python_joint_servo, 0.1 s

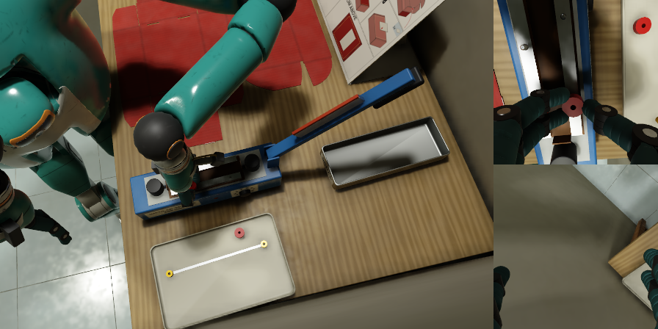R joints 121 41 -83 110 101 -107 -18, 391 -91 285, 20 -43 -88, -27 84 -48, 126, tips 0 -75 146, 12 74 147, -12 74 147. L joints 72 63 -62 124 -99 90 45, 375 182 102, 2 0 -100, 86 -50 1, 11, tips 0 15 145, 12 -14 147, -12 -14 147. Torso joints 474. Base. Camera 643 172 829, -30 17 -94, 58 81 -5
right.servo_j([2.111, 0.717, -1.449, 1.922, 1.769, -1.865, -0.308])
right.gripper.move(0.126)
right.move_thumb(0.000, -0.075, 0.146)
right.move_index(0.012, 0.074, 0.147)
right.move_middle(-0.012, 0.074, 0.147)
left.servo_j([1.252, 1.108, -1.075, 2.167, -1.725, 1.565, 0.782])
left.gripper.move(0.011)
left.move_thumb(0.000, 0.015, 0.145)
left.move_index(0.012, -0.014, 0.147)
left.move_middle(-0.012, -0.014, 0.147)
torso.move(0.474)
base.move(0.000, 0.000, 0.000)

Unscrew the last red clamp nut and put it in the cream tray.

right.servo_j([2.110, 0.717, -1.449, 1.922, 1.768, -1.865, -0.308])
left.servo_j([1.245, 1.106, -1.066, 2.159, -1.720, 1.570, 1.262])
left.gripper.move(0.000)
left.move_thumb(0.000, 0.005, 0.141)
left.move_index(0.012, -0.006, 0.144)
left.move_middle(-0.012, -0.007, 0.144)
